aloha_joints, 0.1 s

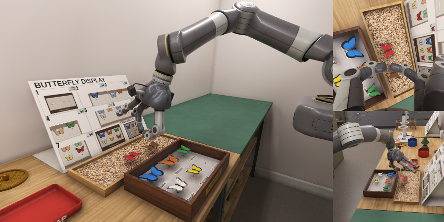R joints 10 63 72 105 116 -69 -53, 546 381 915, 25 15 -96, 94 -27 21, 7, tips 0 -17 157, 30 123 159, 0 14 160, -30 124 157. Torso joints 765. Base. Camera 131 819 1156, 57 -78 -26, -80 -60 5
[0.180, 1.098, 1.257, 1.834, 2.023, -1.200, -0.933, 0.05, 0.000, -0.017, 0.157, 0.030, 0.123, 0.159, 0.000, 0.014, 0.160, -0.030, 0.124, 0.157, 0.765, 0.000, 0.000, 0.000]

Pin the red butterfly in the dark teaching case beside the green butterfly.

[0.127, 1.161, 1.250, 1.708, 2.135, -1.318, -1.182, 0.05, 0.000, -0.017, 0.158, 0.030, 0.125, 0.157, 0.000, 0.014, 0.159, -0.030, 0.124, 0.157, 0.765, 0.000, 0.000, 0.000]
